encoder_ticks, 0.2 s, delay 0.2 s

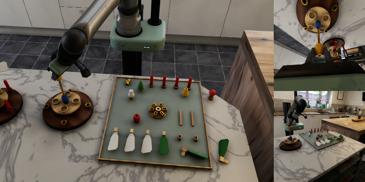R joints -7 49 -31 57 -10 83 -82, 647 -199 1080, -21 -51 -84, 93 -37 -1, 27. Torso joints 521. Base. Camera 1302 162 1699, -69 -6 -72, -9 100 0
1970,2604,1695,2694,1933,2992,1110,27,521,0,0,2048

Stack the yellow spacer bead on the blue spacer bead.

1964,2628,1705,2757,1934,2915,1145,1,521,0,0,2048
